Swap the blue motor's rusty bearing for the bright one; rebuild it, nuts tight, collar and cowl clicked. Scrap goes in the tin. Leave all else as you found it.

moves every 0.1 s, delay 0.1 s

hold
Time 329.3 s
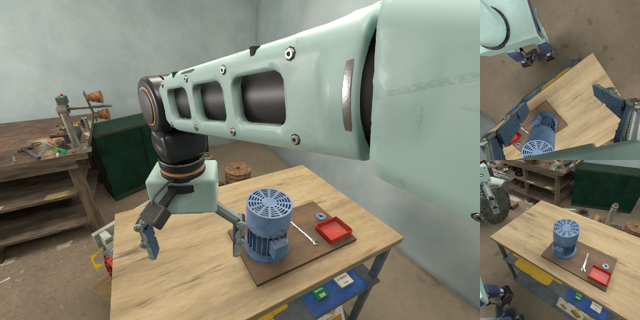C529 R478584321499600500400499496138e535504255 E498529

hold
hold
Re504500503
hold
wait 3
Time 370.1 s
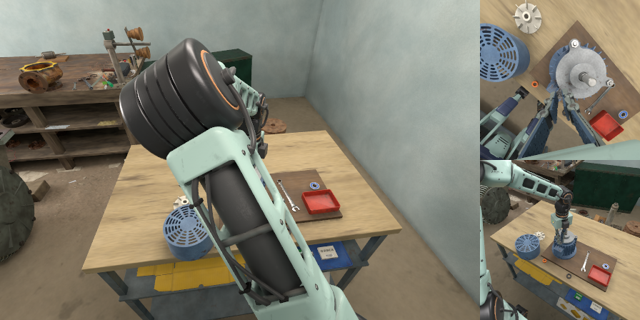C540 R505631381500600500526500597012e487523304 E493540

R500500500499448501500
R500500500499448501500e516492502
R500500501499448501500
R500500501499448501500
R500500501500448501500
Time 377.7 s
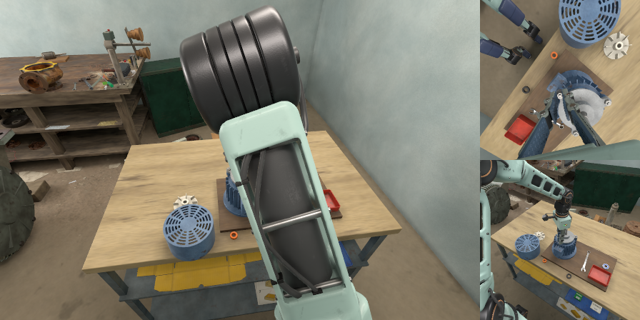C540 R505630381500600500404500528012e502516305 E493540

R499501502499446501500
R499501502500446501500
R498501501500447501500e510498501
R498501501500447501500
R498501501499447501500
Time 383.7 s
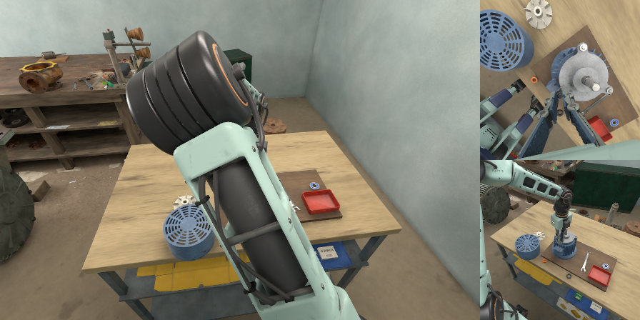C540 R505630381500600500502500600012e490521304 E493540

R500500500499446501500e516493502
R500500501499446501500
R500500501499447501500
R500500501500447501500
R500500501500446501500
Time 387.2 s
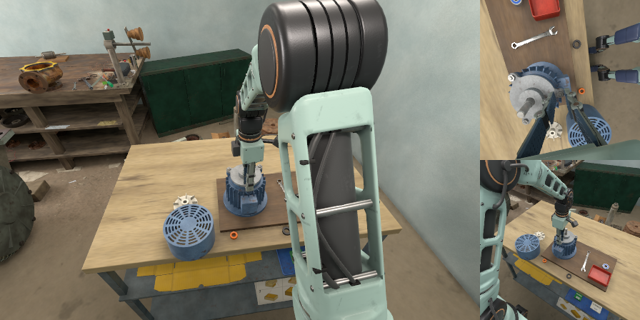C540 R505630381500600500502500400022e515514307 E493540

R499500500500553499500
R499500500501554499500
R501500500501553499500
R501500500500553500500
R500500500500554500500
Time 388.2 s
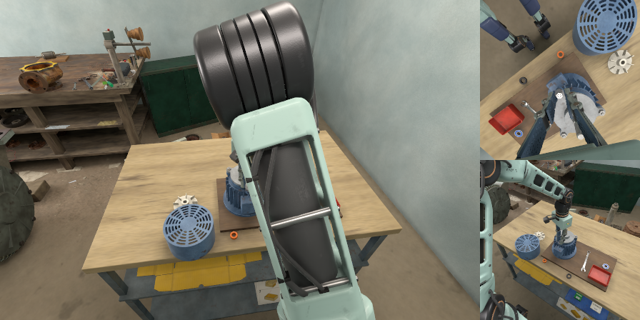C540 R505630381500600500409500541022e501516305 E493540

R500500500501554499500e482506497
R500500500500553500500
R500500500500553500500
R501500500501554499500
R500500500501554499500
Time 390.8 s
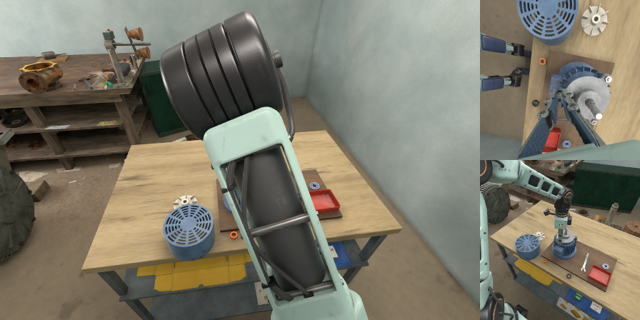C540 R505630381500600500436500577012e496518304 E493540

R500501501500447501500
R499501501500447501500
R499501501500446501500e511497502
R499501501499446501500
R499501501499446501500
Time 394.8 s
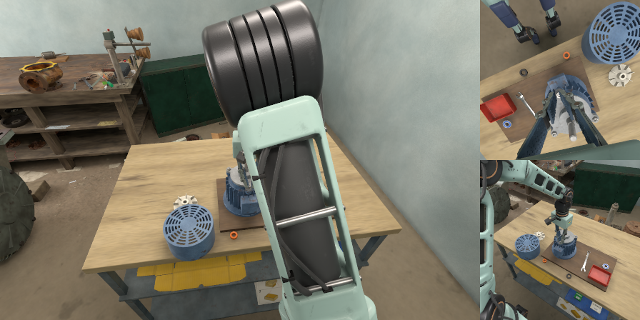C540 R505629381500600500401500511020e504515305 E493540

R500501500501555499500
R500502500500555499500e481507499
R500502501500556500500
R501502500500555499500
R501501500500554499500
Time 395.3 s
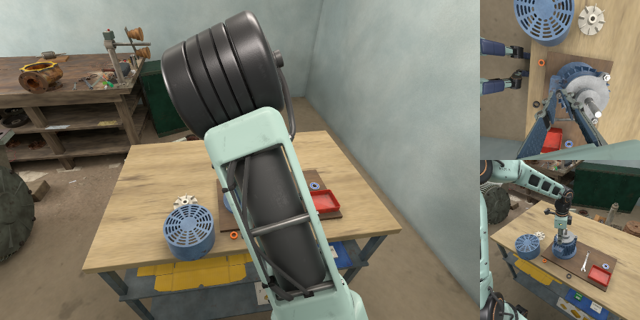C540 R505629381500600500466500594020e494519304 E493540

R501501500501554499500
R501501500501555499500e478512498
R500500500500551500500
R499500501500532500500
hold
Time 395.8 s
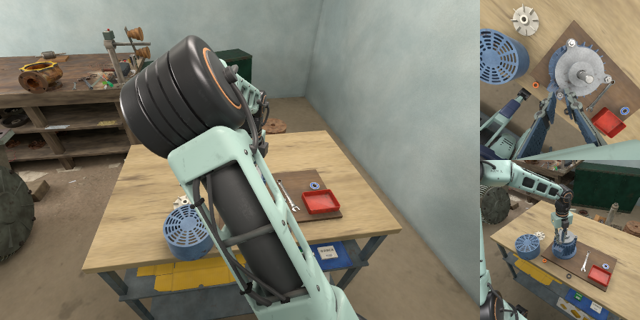C540 R505629381500600500551500586022e485523303 E493540

R500500500500502500500
R500500499500500500478
hold
R500500500
hold
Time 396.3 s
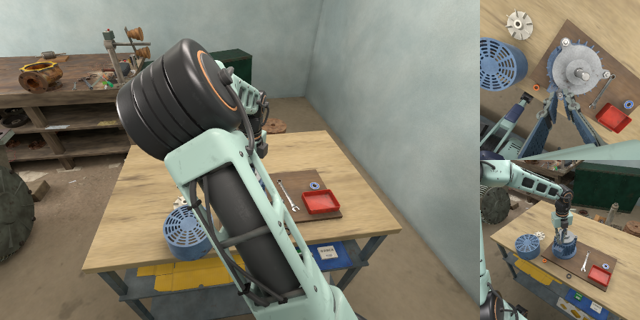C540 R505629381500600500552500586010e485523303 E493540

hold
hold
hold
hold
R500498500500500500524
R500496500
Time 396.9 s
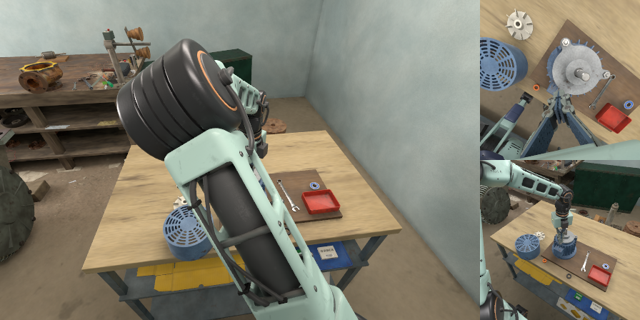C540 R505629381500600500552500586000e485523303 E493540

R500496500
hold
hold
hold
hold
R500500500500503500500
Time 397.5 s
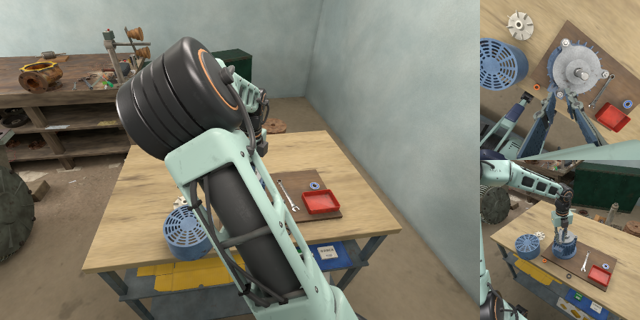C540 R505628381500600500552500586024e485523303 E493540

R500500500500507500500
R500501500500512500500
R500501500500516500500
R500501500500517500500
R500500500500516499500
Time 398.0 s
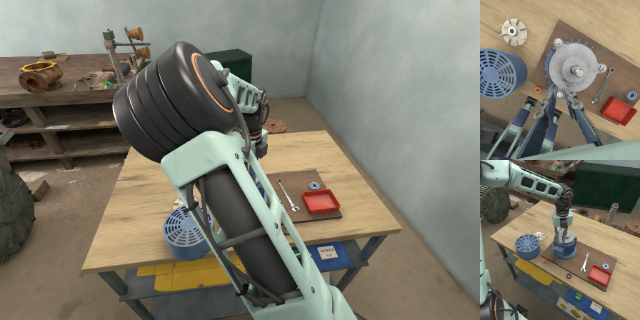C540 R505629381500600500568500574024e483525303 E493540

R501500500500515499500
R500501500501512500500
R500504500501507500500
R500506499
R500505499
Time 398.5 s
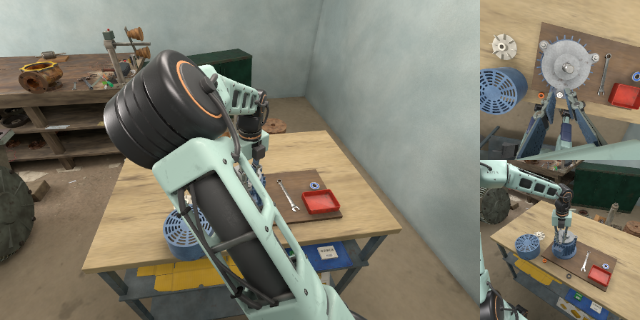C540 R505630381500600500581499558024e481526303 E493540

hold
hold
R500500501500500500476
hold
R500500500
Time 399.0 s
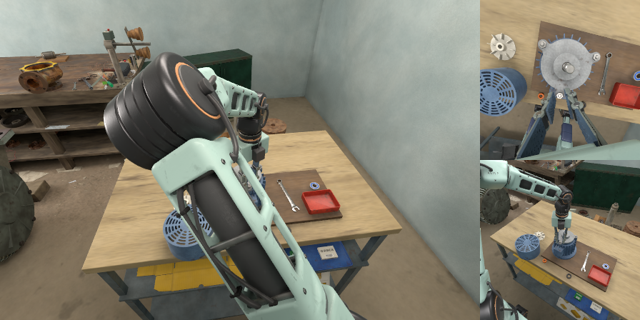C540 R505630381500600500581499558016e481526303 E493540

hold
hold
hold
hold
hold
R500500500499478500500
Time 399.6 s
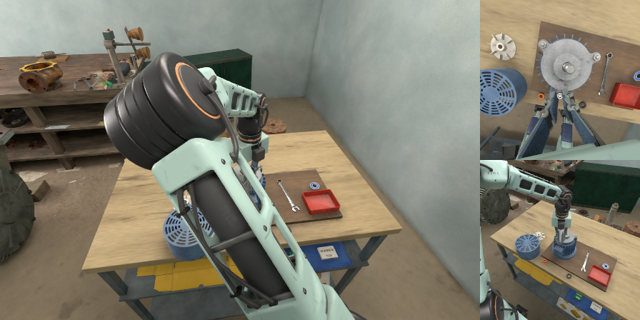C540 R505631381500600500581500558012e481526303 E493540

R500500500499455500500
R500500500499447501500e518488501
R500500500499447501500
R500500500499447501500
R500500500499446501500
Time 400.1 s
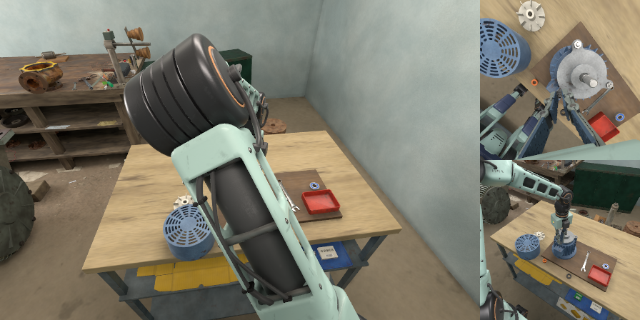C540 R505631381501600500513500599012e490521304 E493540

R500500500499446501500e517492502
R500500500499446501500
R500501500499446501500
R500501500499446501500
R500501500499446501500
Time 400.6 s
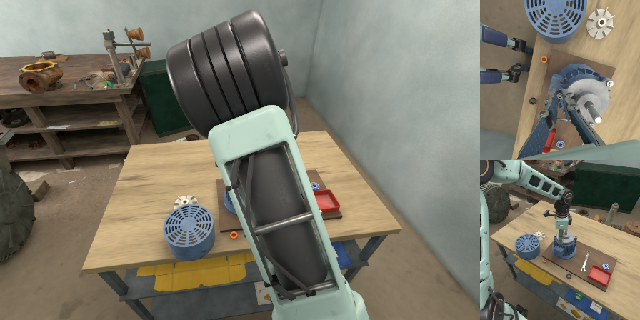C540 R505630381500600500423500563012e500517305 E493540

R500501500499446501500e513497502
R500501500499446501500
R500501500499446500500
R500501500499446500500
R500501500499447501500
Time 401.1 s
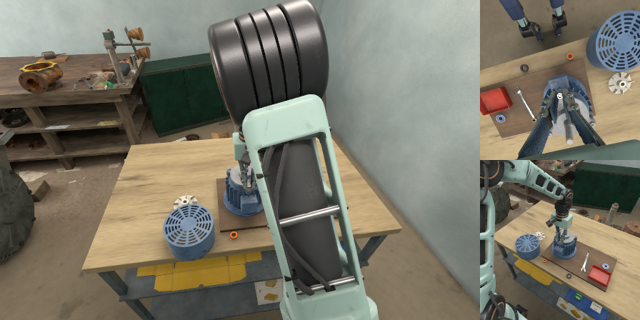C540 R505630381500600500405500468012e507515306 E493540

R499501500499447501500
R499501500499446501500
R499501500499446501500e509499502
R499501500499447501500
R499501500499447501500
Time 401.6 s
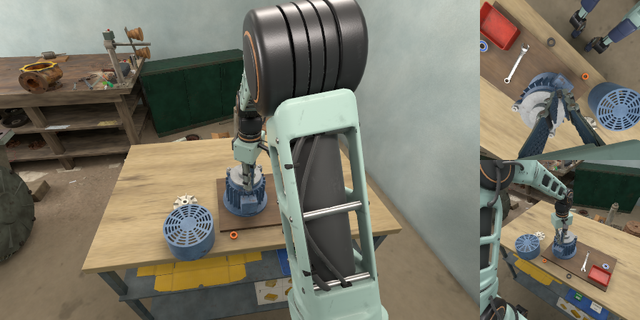C540 R505630381500600500476500403012e513514307 E493540

R499501500499447501500
R499501500499446501500
R499501499499446501500
R499501499499446501500
R499501499499446501500
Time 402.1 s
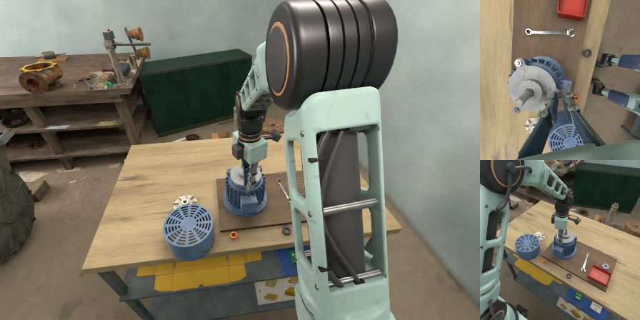C540 R505630381501600500561500421012e519513308 E493540

R499501499499446501500e508500502
R499501499499450501515
R499501499499469501510
R499501500500489501500
R500500501500498500500
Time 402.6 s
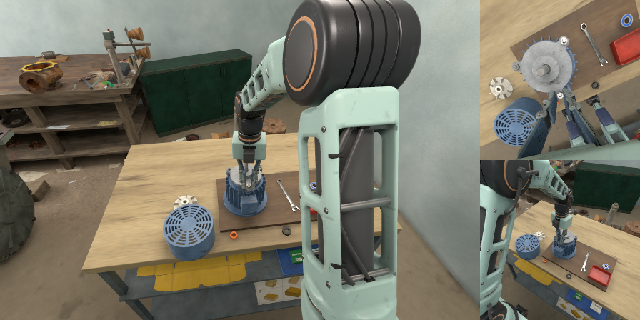C540 R505630380500600500600500498022e524513309 E493540

R500500500500504500500
R500500500500524500500
R501500500500544500500
R500500500500554499500
R500500500500556499500
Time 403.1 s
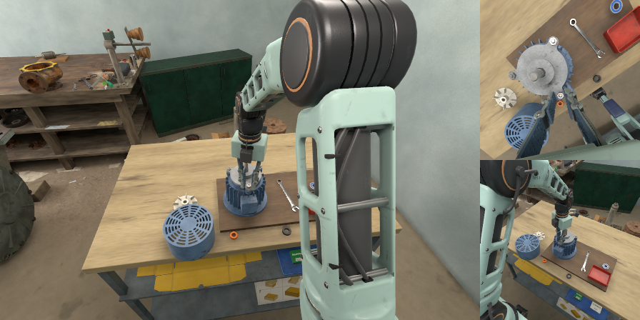C540 R505630381500600500590500456022e521513309 E493540

R500500500501556499500
R500500500501556500500
R500500500500556500500e486501497
R501500500500556499500
R500500500500555499500
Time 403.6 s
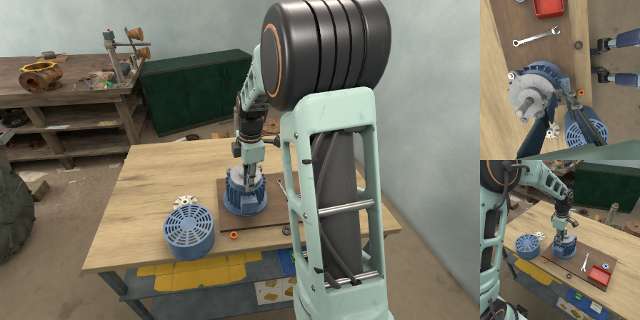C540 R505630381500600500506500400022e514514307 E493540

R500500500500552499500
R500500500500532500500
R500500500500511500500
hold
R500500500500500500478
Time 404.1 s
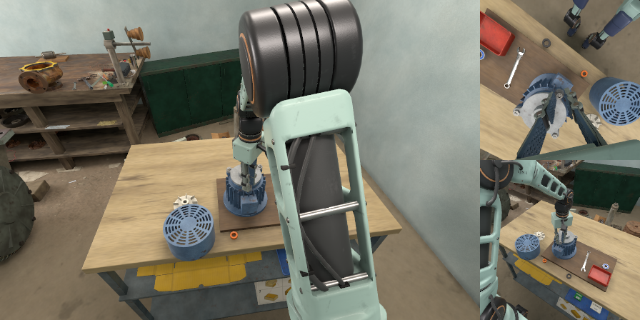C540 R505630381500600500448500415022e511514307 E493540

hold
hold
R500500499500499500500
hold
hold
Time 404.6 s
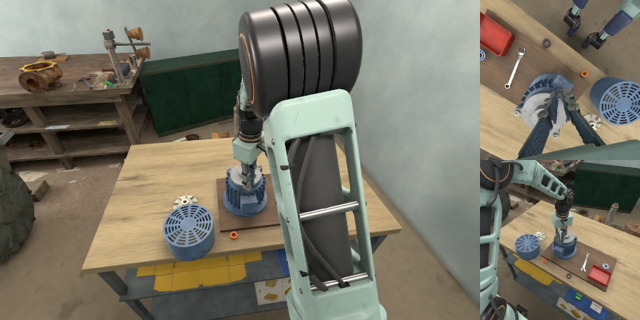C540 R505630381500600500448500414012e511514307 E493540

R500500500500497500500
R500500500500480500500
R500500500500462500500
R499500500499454501500
R499500500499451501500
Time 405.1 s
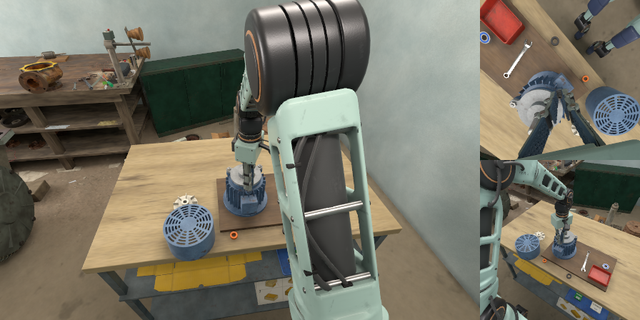C540 R505630381500600500484500401012e514514307 E493540

R499500500500451501500
R499500500500452501500e507499501
R499500500499452501500
R499499500499455501500
R499497500500471501500
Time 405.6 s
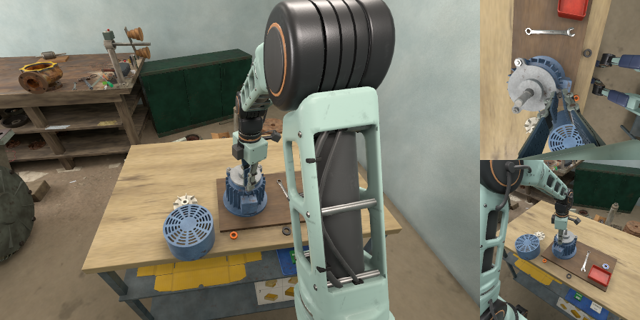C540 R505630381500600500568500426012e519513308 E493540

R499495500
R499494500500499500500
hold
hold
R499497500
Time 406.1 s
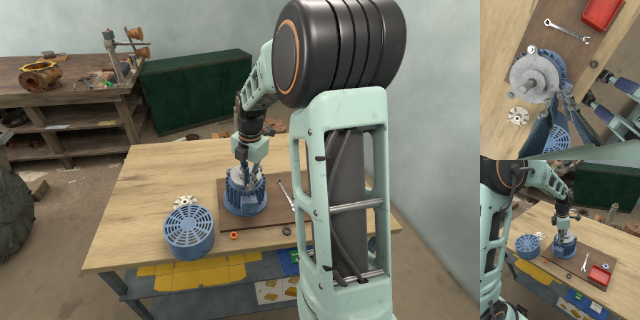C540 R505630380500600500579499439012e520513308 E493540

R499499500
hold
hold
R499499500500483500500
R499499500500465501500
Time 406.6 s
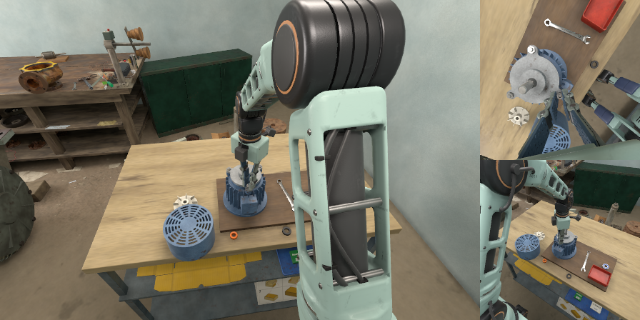C540 R505630381501600500585499447012e520513308 E493540

R499499500500457501500
R499499500500460501514
R499499500500475501510
hold
hold
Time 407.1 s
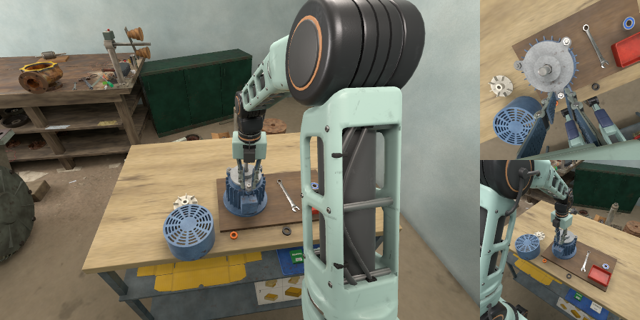C540 R505630381500600500600500498022e524513309 E493540

R501501499500504500500
R501501499500520500500
R500500500500537499500
R500500500500545499500
R500500500500546500500e487500498
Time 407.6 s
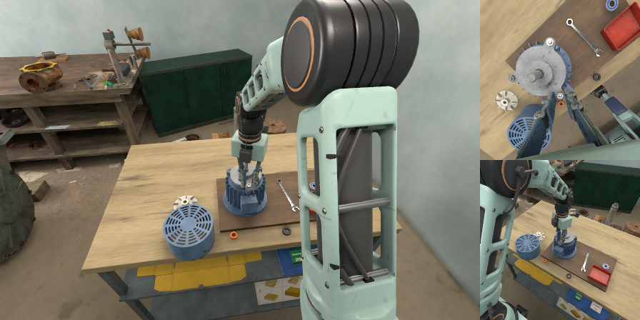C540 R505630381500600500589500455022e522513308 E493540

R501500500500547500500
R500500500500543499500
R500500500500527499500
R500500500500509500500
hold
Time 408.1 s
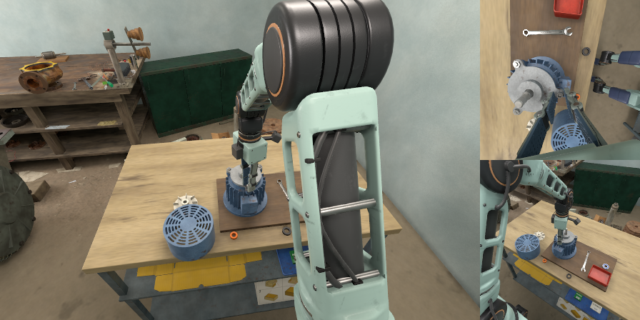C540 R505630381500600500548500412022e517513308 E493540

R500500500500500500478
hold
hold
hold
hold
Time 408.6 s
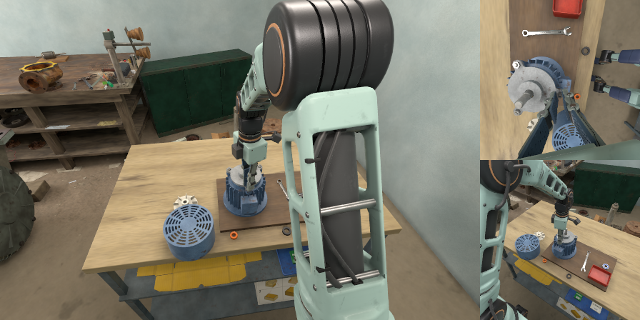C540 R505630381500600500548500412012e517513308 E493540

hold
R500500500500497500500
R500500500500484500500
R500500500500470500500
R500500500500463501500
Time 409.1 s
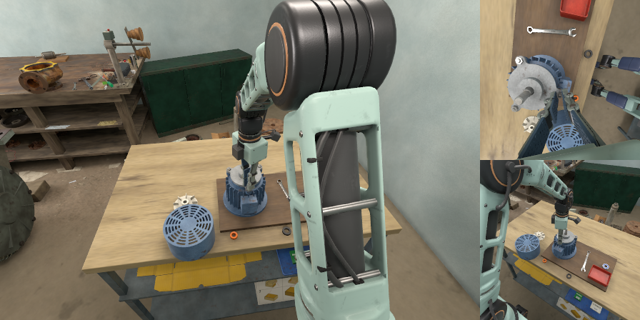C540 R505630381500600500567500426012e519513308 E493540

R500500500500462501500
R500500500500462500500
R500500500500464500500
R500497500500478500500
R500495500
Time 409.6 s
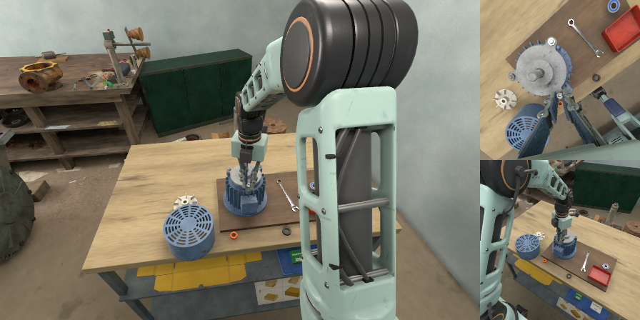C540 R505630380501600500598500479012e523513308 E493540

hold
hold
R500500501
hold
R500499500
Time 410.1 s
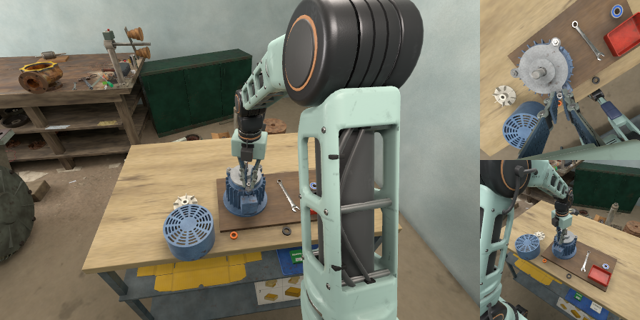C540 R505629381501600500598500479012e523513308 E493540

R500495500
R498489500500503500500
R491479503500517500500
R481473506500534500500
R468478510500544500500
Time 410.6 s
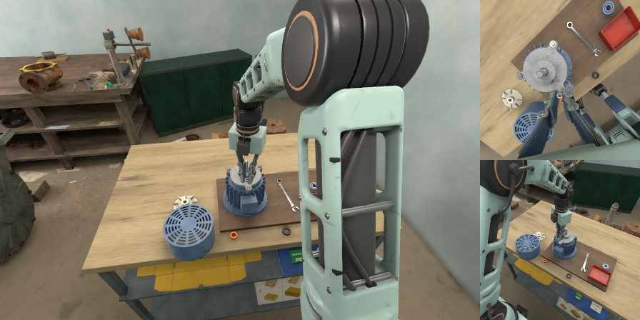C540 R501620382500600500589500455012e521512306 E493540

R459489513500548499500
R456503515500550499500e469514514
R457515514501551500500e467518515
R461526512501551500500e469520516
R467533510501550500500e470521516
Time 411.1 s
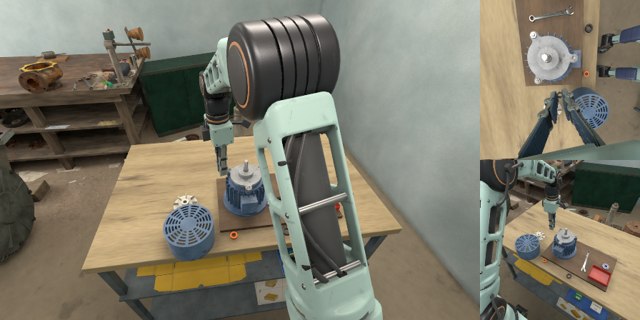C540 R479623389501600499518499402012e506520313 E493540

R473539509501551500500
R478543507502551500500
R483546506502550500500
R487547504502550500500
R491549503501551500500
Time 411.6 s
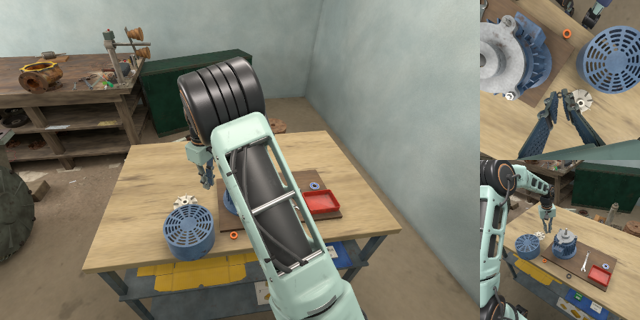C540 R468644392500600499438500422012e493530319 E493540

R495548502501549500500
R497543501501542500500
R498535500501534500500e483521503
R499524500501519500500
R500517500501507500500
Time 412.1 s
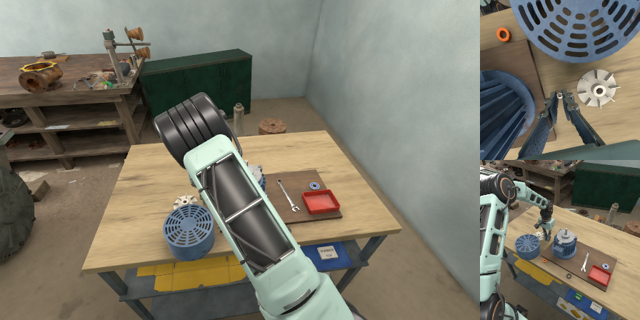C540 R466667393500600499401500487012e482545324 E493540

R501508500
hold
R500502500
hold
R500502500500500500515
R500502500500500500512
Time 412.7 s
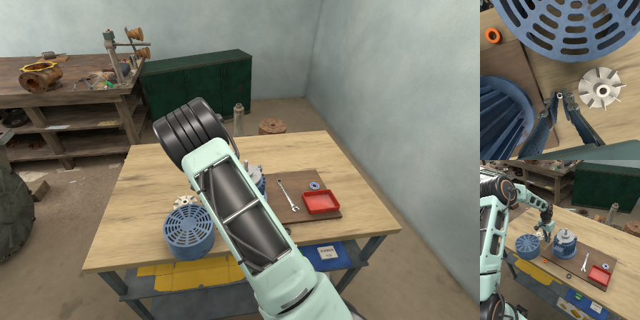C540 R466670393500600500401500489012e481547325 E493540

hold
hold
R500501500
R500496500
R501486500
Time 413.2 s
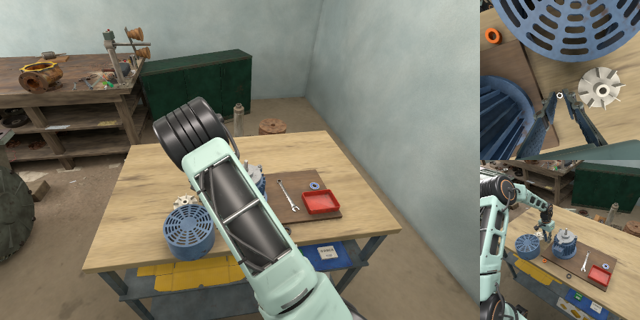C540 R466669393500600500401500490023e481546324 E493540

R502468500
R503454501500501500500
R506448502500507500500
R509448503499516500500
R514448504499528499500
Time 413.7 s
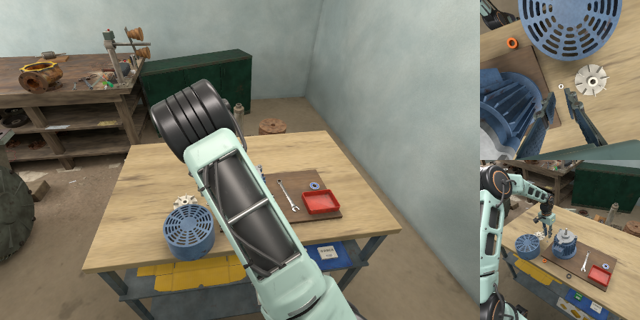C540 R468648393500600501400500497024e485535318 E493540

R518450505500538499500e502486487
R523452507500543500500e503489489
R528455509500544500500
R534460510500544499500
R539466511500544499500
